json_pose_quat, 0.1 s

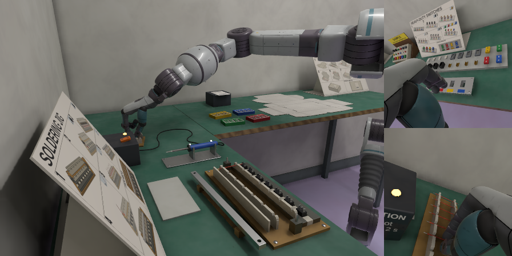R 554 -929 831, 11 -14 -98, 44 -88 17, 0, tips 21 48 153, 24 69 155, 9 54 93. L 718 -23 1033, 0 0 -100, -100 0 0, 119, tips 22 14 152, 30 -130 154, 6 -130 154. Camera 1232 -228 1174, -80 -50 -32, -52 85 -3
{"right": {"position": [0.554, -0.929, 0.831], "rotation": [0.080, 0.969, 0.231, 0.037], "gripper": 0.000, "thumb": [0.021, 0.048, 0.153], "index": [0.024, 0.069, 0.155], "middle": [0.009, 0.054, 0.093]}, "left": {"position": [0.718, -0.023, 1.033], "rotation": [0.000, 0.707, -0.707, 0.000], "gripper": 0.119, "thumb": [0.022, 0.014, 0.152], "index": [0.030, -0.130, 0.154], "middle": [0.006, -0.130, 0.154]}}

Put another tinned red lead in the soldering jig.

{"right": {"thumb": [0.021, 0.049, 0.152], "index": [0.024, 0.067, 0.154], "middle": [0.009, 0.054, 0.092]}}
